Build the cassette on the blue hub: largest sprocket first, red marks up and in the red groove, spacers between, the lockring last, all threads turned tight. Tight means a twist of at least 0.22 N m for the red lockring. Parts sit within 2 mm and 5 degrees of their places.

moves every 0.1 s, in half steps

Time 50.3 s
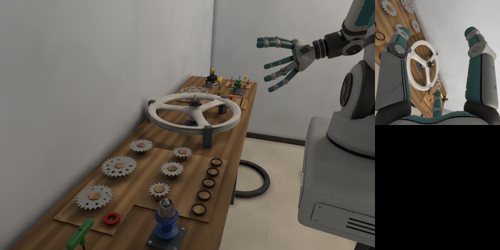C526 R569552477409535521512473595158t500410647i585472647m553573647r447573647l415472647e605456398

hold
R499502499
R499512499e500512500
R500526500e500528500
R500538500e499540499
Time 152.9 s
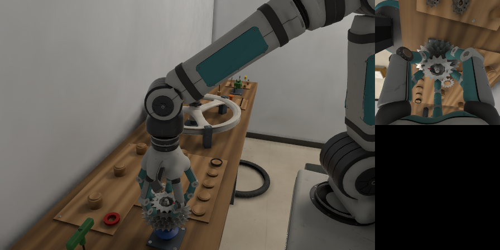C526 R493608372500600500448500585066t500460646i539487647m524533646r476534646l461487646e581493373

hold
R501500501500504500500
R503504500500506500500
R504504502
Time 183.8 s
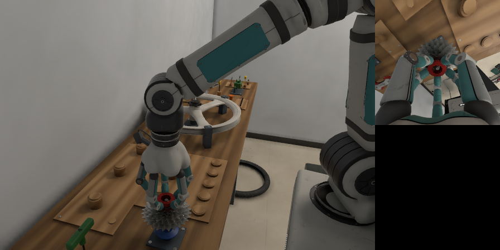C526 R493606373500600500599500484037t500472646i525491646m516521646r485521645l474491646e582493373

R501500501
hold
Rm495493497r504495498
hold
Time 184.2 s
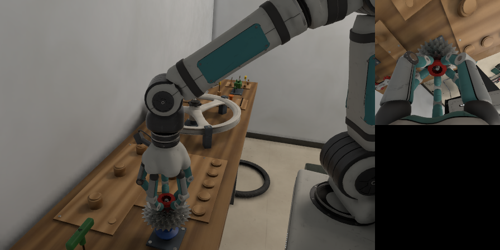C526 R494606373500600500599500484037t500473646i525491646m516521646r485521646l475491646e582493373

hold
R501500501
R501500501500502500500
R501502501500504500500
R501502501500508500500
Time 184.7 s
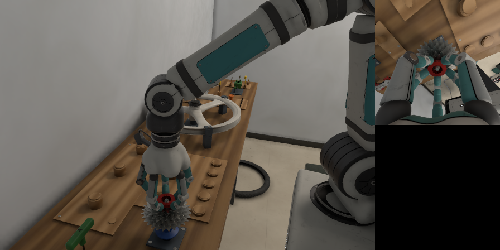C526 R494607373500600500598500483037t500473646i525492646m516521646r485521646l475491646e582493373

R500500503501518501500
R500498503500536500500
R501498501500564500500
R501500501500590500500
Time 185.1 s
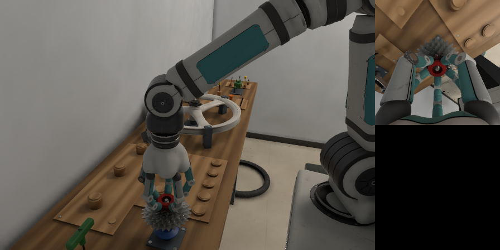C526 R494607373500600500590500457037t500473645i525492646m516521646r485521646l474491646e581493373

R501500501500604500500m494493496r503493497
R500498503500606500500
R500498503500606500500
R500500503501606501500
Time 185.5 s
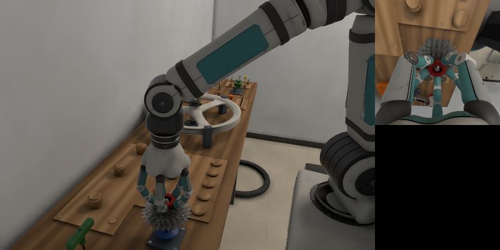C526 R494607373500600500535500406037t500473645i525492646m515521646r485521646l474491646e581493373

R500498503501606501500
R500498503500606500500
R500500503500606500500
R500498503500606500500
